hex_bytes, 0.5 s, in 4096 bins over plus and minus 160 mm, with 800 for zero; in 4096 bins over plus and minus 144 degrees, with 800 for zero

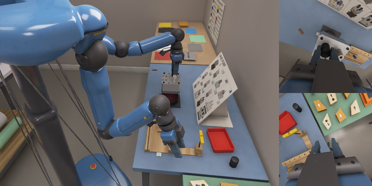R 142 656 515, 38 91 -16, -40 0 -92, 40. L 199 619 1077, 0 100 0, 10 0 -100, 32. Base. Camera 1650, -2 59 81, 100 3 0

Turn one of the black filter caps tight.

80080080080080080091F8028058038007FEB92FFF800800800
